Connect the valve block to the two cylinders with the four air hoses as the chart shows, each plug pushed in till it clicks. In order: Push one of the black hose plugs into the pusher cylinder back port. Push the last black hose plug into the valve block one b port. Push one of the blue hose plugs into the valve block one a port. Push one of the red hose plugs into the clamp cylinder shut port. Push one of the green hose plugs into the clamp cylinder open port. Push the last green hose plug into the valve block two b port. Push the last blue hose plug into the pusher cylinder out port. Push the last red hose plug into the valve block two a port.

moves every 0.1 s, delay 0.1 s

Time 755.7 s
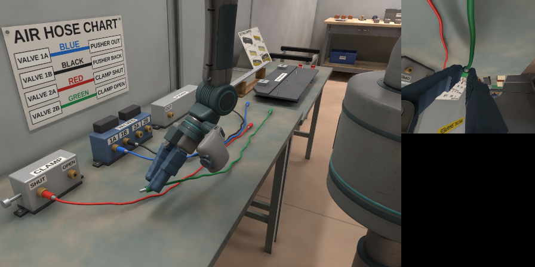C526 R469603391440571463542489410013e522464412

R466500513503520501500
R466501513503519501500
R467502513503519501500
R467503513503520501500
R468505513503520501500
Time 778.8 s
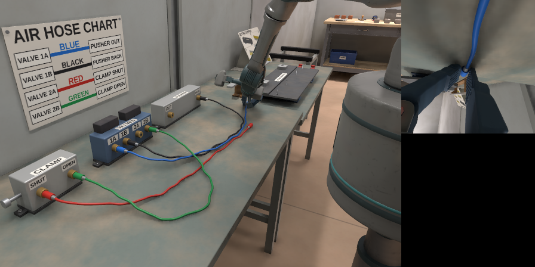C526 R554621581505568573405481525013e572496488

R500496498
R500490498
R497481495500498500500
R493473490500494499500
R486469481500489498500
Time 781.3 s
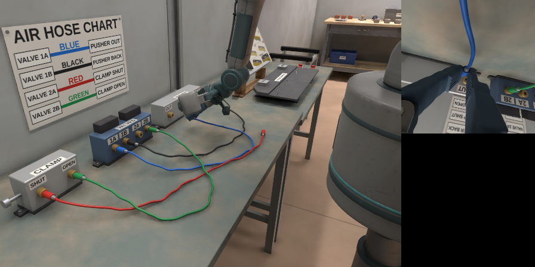C526 R487611512438570535451500413013e548476468

R497500501500497500500
hold
hold
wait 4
R502498500
hold
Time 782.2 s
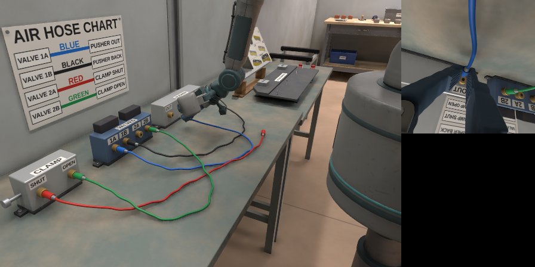C526 R485612513436570532455500411013e548477468

hold
hold
R498498499500499500500
R495498499500498500500
R491498500500498499500
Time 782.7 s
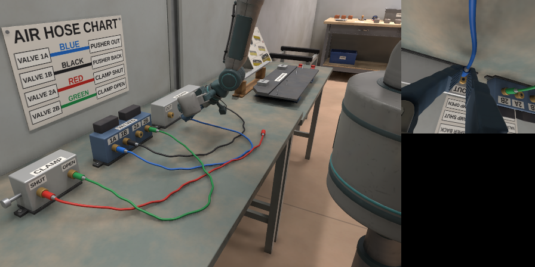C526 R484611513436570531456500410013e548477468

R490497500500497499500
R490497501
R493497502499498500500
R494498502
R495498502
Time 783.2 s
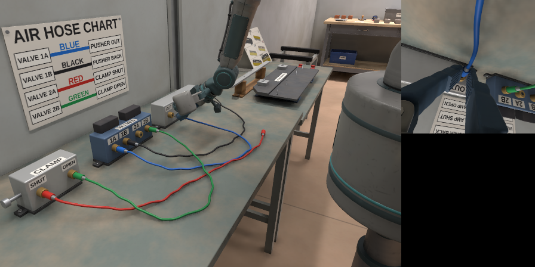C526 R480611514436571528459500409013e547478468

R494499502
R494499503
R493499504
R491498505
R488498506
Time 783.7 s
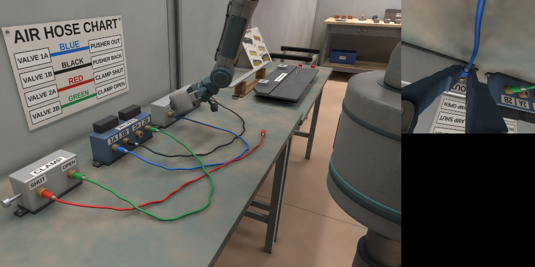C526 R477611515436572528459500409013e546479468

R487498507
R484497508
R482497509
R484497508
R485497507
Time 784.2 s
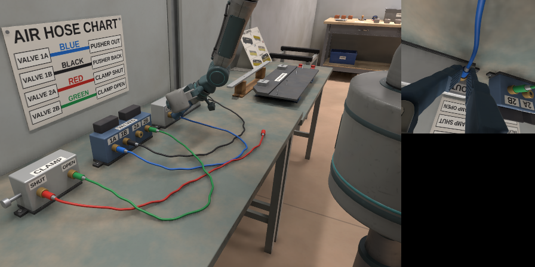C526 R475611516438573528459499409013e546481467

R490497505
R495497502
R499497500
R502497498
R502498498
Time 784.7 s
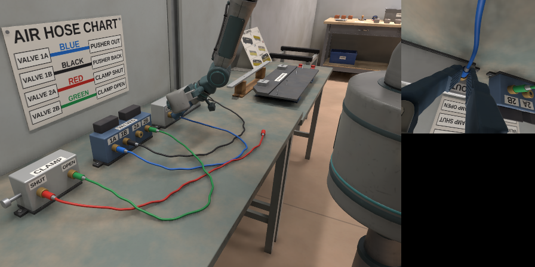C526 R475611516436572528459500409013e546480467

R502498498
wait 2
R501498499500500500511
hold
R500498499
R501498499
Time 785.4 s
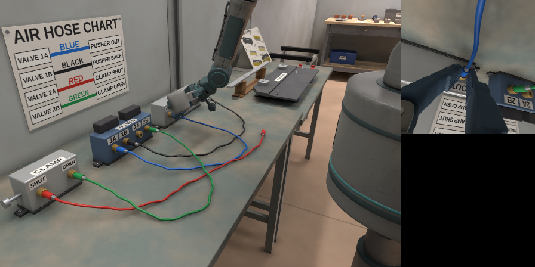C526 R475611516436571529459500409024e546480467

R504495498
R508490496
R514482494500503500500
R519478492499507500500
R525476490499513501500
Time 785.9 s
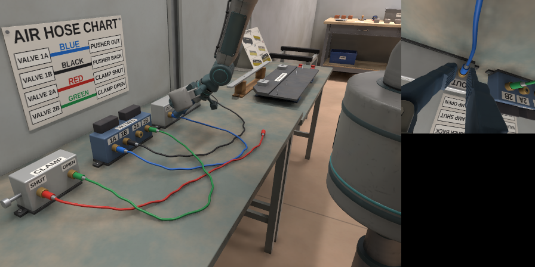C526 R479607514437571530457500410024e548472466

R531478490498516501500
R536482489498518501500
R538486489498519501500
R539491489499519501500
R539493489499519502500
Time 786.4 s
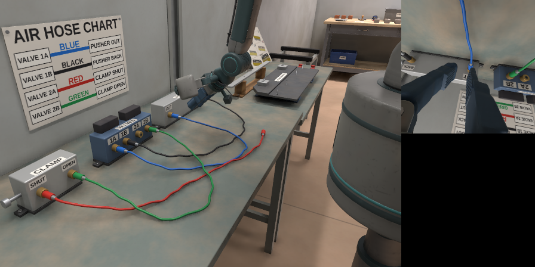C526 R495598509446571545433495426024e549460461

R541495489498519502500
R541496488498519502500
R541498488499519502500
R541499488499519502500
R541501488499519502500
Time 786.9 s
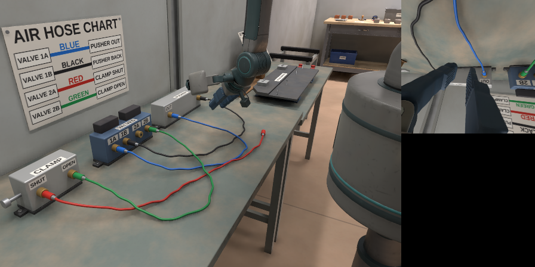C526 R515596503460571558413491452024e549456458

R541502489499519502500
R541505490500519502500
R541506491500519502500
R541509491500519502500
R541511493500519502500
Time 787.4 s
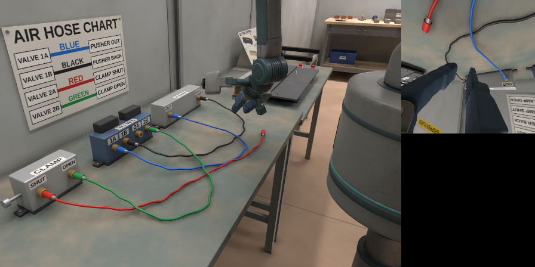C526 R536598498478571567403486483024e546459457

R539514495500519502500
R537516498500519502500
R533517499501518502500
R528516501501517501500
R519512501501513501500
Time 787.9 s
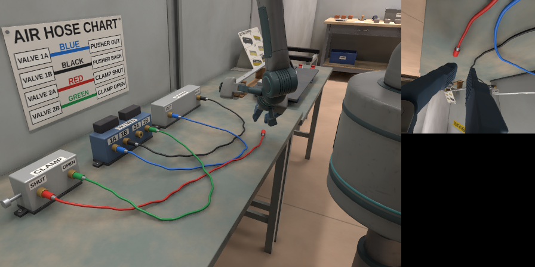C526 R554606496497570571403482514024e544469461

R512508501500509501500
R506504500500505501500
R503500500
hold
hold
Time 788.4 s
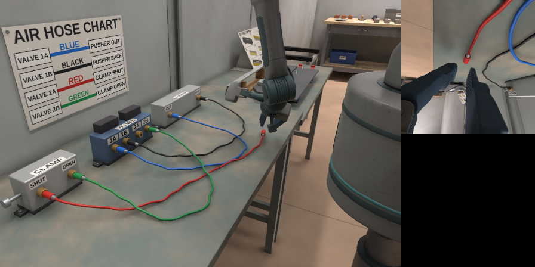C526 R558610497505570571405480526024e543471461

R500503503
R500508507
R500514510
R500518510500499500500
R499519509
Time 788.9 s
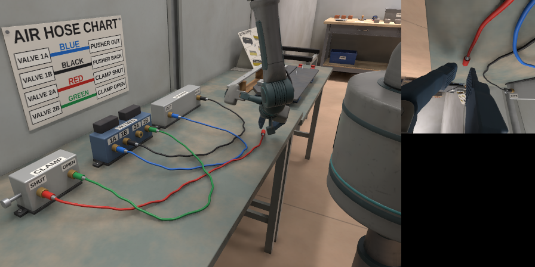C526 R557615501504570571405481525024e544476464

R499518507
R499513505500500500500
R500508502
hold
R501500500
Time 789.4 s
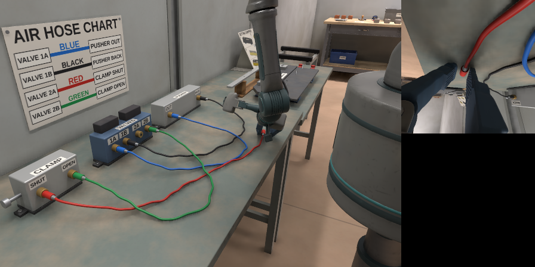C526 R557621503505570571405481525024e544482466

R500500500500500500476
hold
hold
hold
hold
hold
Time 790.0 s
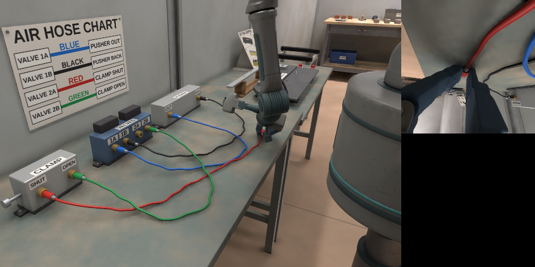C526 R557621503505570571405481525012e544483466

R501498499
R501494499
R499488499
R495479497500497500500
R488472493500493499500
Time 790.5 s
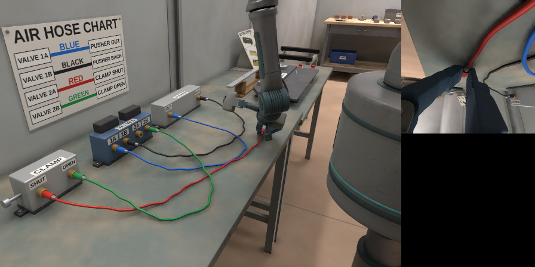C526 R556619503504570571405481525012e544478465

R477471489500488498500
R468473485500485498500
R460479482500482498500
R456484480500482498500
R455489479500482498500
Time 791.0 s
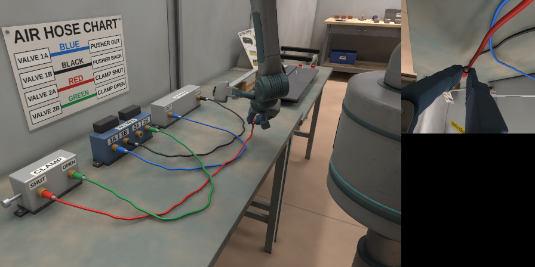C526 R541606497490570570401485501012e540466455

R455492479500482498500
R454494479500481498500
R454495479500482498500
R454497478500482498500
R454498478500482498500
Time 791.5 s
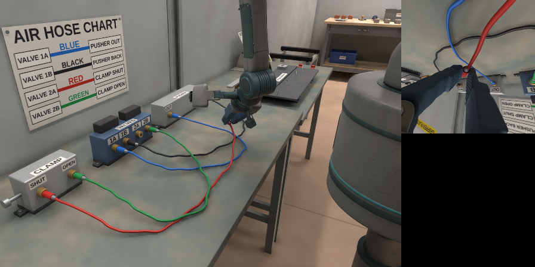C526 R518603486472571565405489471012e534463444

R454500479500481498500
R455501479500482498500
R455503480500482499500
R454504480501482499500
R454506482501481499500
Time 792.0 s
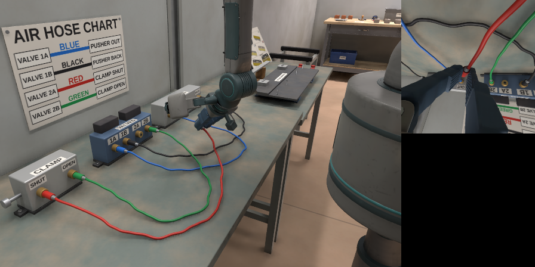C526 R494604476456571554419494442012e530465436

R454507482501481498500
R456508486501481499500
R459509490501482499500
R464508495501483499500
R470507500501484499500
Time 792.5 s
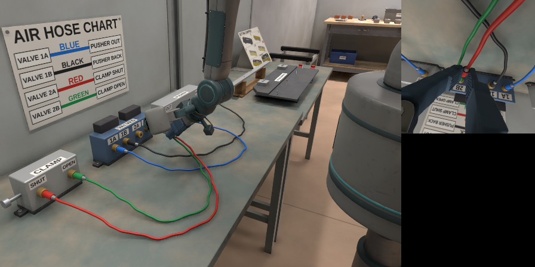C526 R471609469443572540441498420012e526471435

R479505503501487500500
R488503504501491500500
R496500502500495500500
R500498501
hold
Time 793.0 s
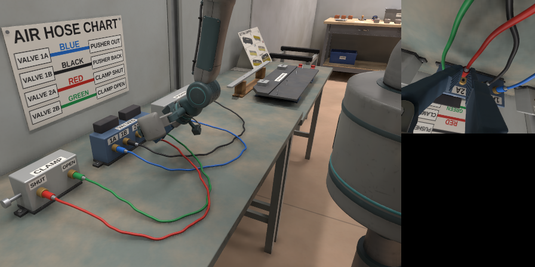C526 R462612470438572531455500411012e527474438

hold
hold
R499498499
R496497499500499500500
R492497499
R491497501500498499500
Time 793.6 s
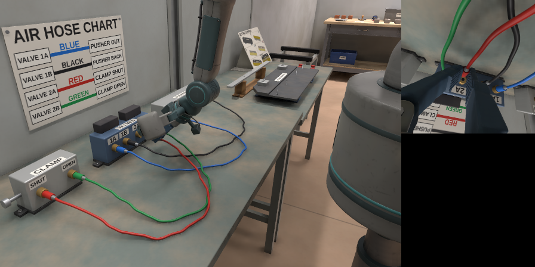C526 R461611470438572531456500410012e527474438

R492497501
R494497502
R495498502
R495498503500499500500
R495498504
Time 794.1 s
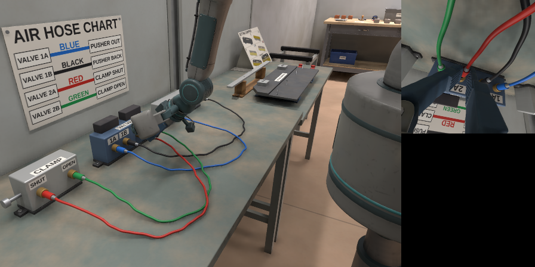C526 R457611471438573530457501410012e527475438

R495498504
R494499504
R492498504
R489498506
R487498507500500501500
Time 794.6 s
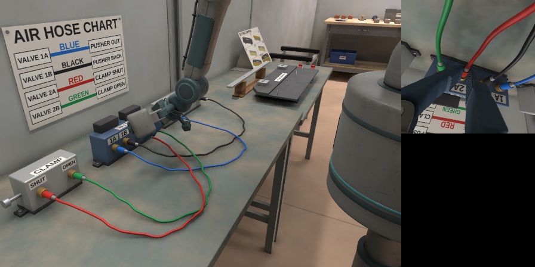C526 R454611473438573529458501409012e526476438

R486497508
R483497509
R486497507
R487497507
R491497504
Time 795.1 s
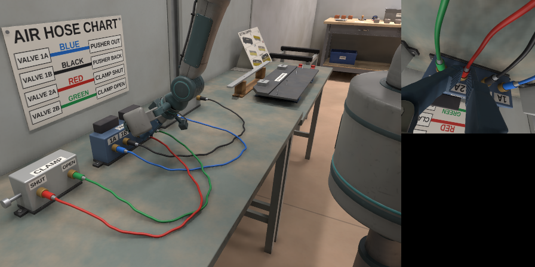C526 R452611473440575528457500410012e526477438

R497497502
R501497500
R503497498
R504497498
hold
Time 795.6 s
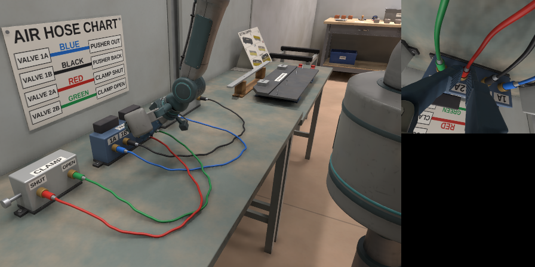C526 R452611473438573529458500409012e526476438

hold
R503498498500500500512
R502498499
hold
R502497500
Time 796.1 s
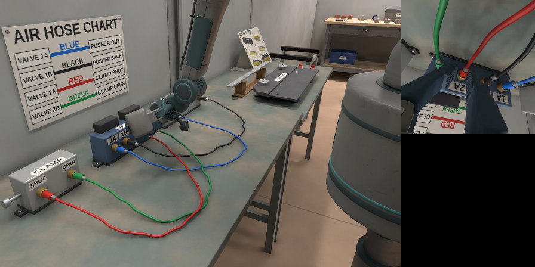C526 R453611473438573529458500409024e526476438

R505493498
R510487495
R517477491
R523470488499500499500
R529464486
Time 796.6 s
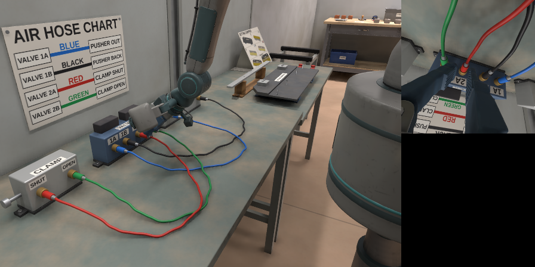C526 R458603470438573529458500409024e529467437

R534462484
R537462483500500499500
R538463482500500499540
R538465483500500499540
R537467483499500499540
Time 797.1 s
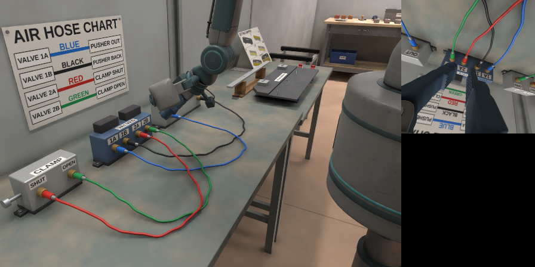C526 R476585461439574529458500409034e538446432

R534470485499500499540
R529474487500500499531
R522481491500500499500
R514487494
R508494498
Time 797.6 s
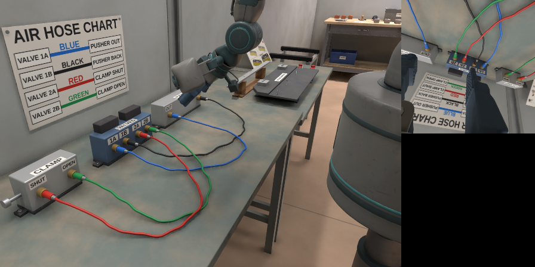C526 R488574455440575528458500409090e547433428

hold
R502499500
hold
hold
hold
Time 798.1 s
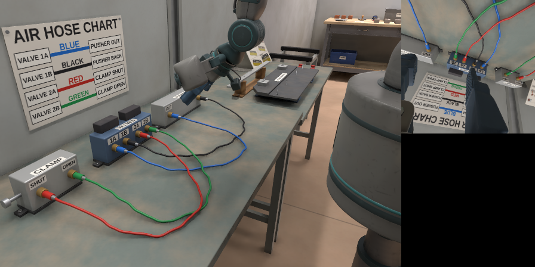C526 R489574455440575528458500409090e548433428

hold
hold
hold
hold
hold
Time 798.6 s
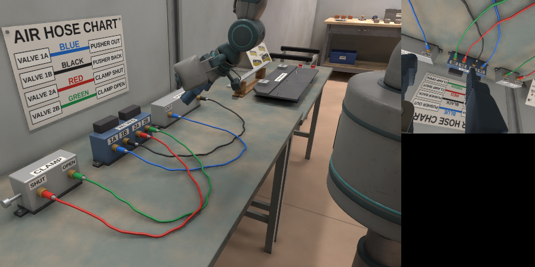C526 R489574455440575528458500409090e548433428

done
